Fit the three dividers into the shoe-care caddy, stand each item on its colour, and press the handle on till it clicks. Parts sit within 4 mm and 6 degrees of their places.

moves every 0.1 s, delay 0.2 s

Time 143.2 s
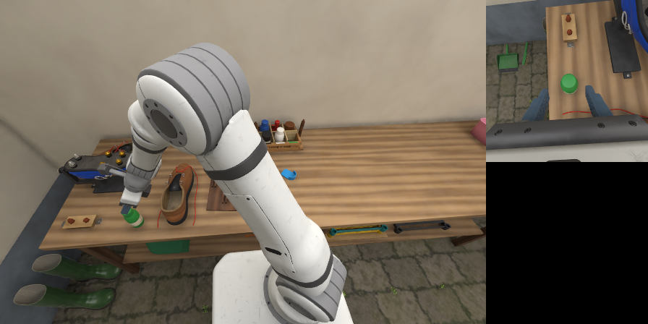C550 R401648336445583495491500600060e487530305 E495550

R486521502
R480532501
R480535501
R484532500
R489528500
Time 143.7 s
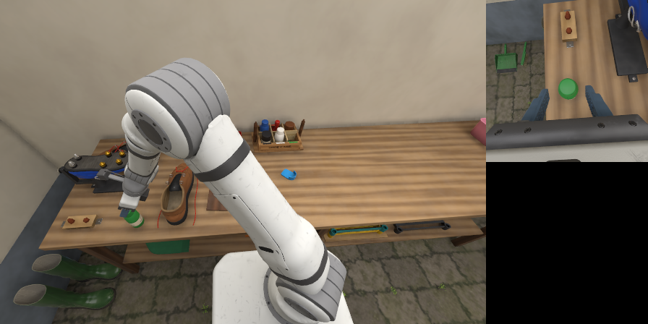C550 R395657336445583495491500600060e481535308 E495550

R495517500
hold
hold
R500499500500500500481
hold
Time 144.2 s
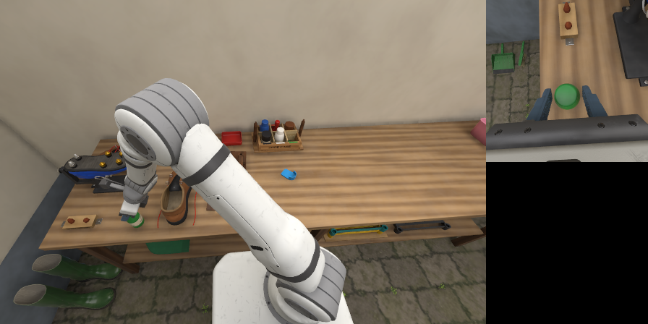C550 R392667336445583495491500600050e473543311 E495550

hold
hold
hold
hold
hold
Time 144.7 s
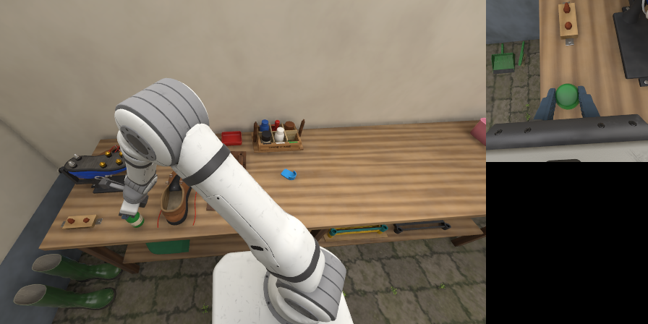C550 R391667336445583495491500600035e473543311 E495550

hold
R500487500
R500473500
R501455500
R501446500
R502440501
R506440503500501500500
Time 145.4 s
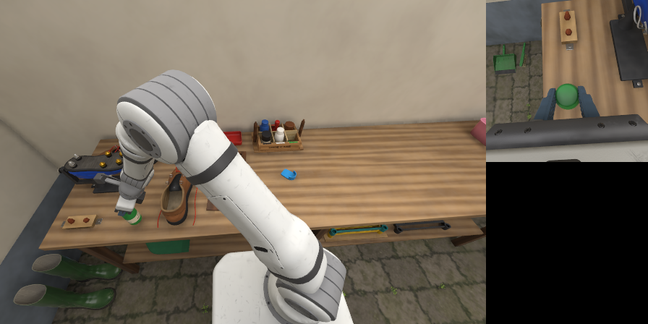C550 R392657336445583495491500600035e477538309 E495550

R516445510500504500500
R527452517500506500500
R538467525500509500500
R546481530500510500500
R550493533500511500500
